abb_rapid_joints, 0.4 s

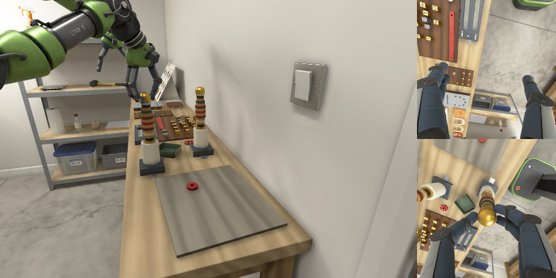R joints -42 37 78 -11 -76 -164, 582 200 248, 0 0 -100, -91 -42 0, 27, tips 0 -23 145, 12 21 146, -12 22 147. L joints 43 76 10 -29 -115 -48, 534 708 297, 0 0 -100, -100 0 0, 126, tips 0 75 145, 12 -74 147, -12 -74 147. Torso joints 780. Base. Camera 475 -524 383, 37 85 -36, 92 -40 0
T_ROB_R: MoveAbsJ [-41.8,36.8,78.1,-11.0,-76.0,-164.2], vmax, fine, tool0;
T_ROB_R: g_MoveTo 27.0;
T_ROB_R: Set_thumb [0.0,-22.7,145.1];
T_ROB_R: Set_index [11.5,20.9,146.5];
T_ROB_R: Set_middle [-11.5,21.9,146.7];
T_ROB_L: MoveAbsJ [42.9,75.6,10.4,-28.8,-114.7,-48.3], vmax, fine, tool0;
T_ROB_L: g_MoveTo 126.1;
T_ROB_L: Set_thumb [0.0,75.2,145.4];
T_ROB_L: Set_index [11.5,-74.1,146.5];
T_ROB_L: Set_middle [-11.5,-74.1,146.5];
Set_torso [779.5];
Set_base [0.0,0.0,0.0];

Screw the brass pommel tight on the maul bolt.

T_ROB_R: MoveAbsJ [-45.7,43.3,66.2,-36.5,-91.7,-118.4], vmax, fine, tool0;
T_ROB_R: g_MoveTo 7.3;
T_ROB_R: Set_thumb [0.0,0.7,134.8];
T_ROB_R: Set_index [11.5,2.7,140.1];
T_ROB_R: Set_middle [-11.5,1.9,139.4];
T_ROB_L: MoveAbsJ [42.9,75.4,10.8,-28.8,-114.8,-48.4], vmax, fine, tool0;
Set_base [-0.2,0.0,0.0];
